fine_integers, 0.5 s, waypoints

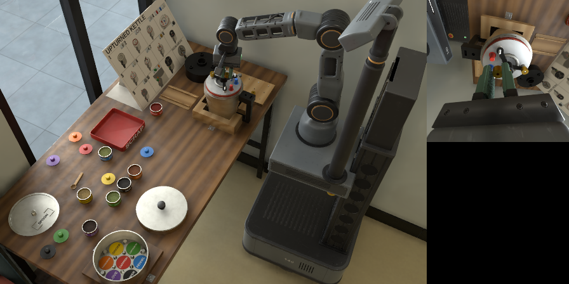R 417 59 270, 0 -1 -100, 96 28 0, 17. Base. Camera -59 1211 1420, 26 -57 -78, -91 -42 0
41678,5919,27040,18785,25125,-68,1663,0,0,0

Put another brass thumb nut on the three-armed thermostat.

41872,6450,23040,18835,25107,-18,24,74,0,-7
